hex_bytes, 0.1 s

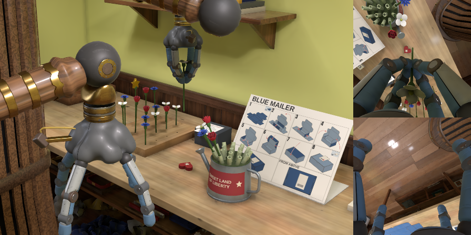R -138 489 855, 0 100 0, 49 0 87, 195, tips 0 -110 179, 109 0 179, 0 109 179, -109 0 179. L 33 437 1625, 4 99 -10, -51 -7 -86, 0, tips 0 9 179, 10 0 179, 0 -10 180, -11 0 179. Camera 816, 1 34 94, 100 -2 0

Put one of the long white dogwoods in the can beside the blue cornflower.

80080080080080080000080080080080080080080080080080080080092785081F837830854FFF800800800800800800800800800800800800
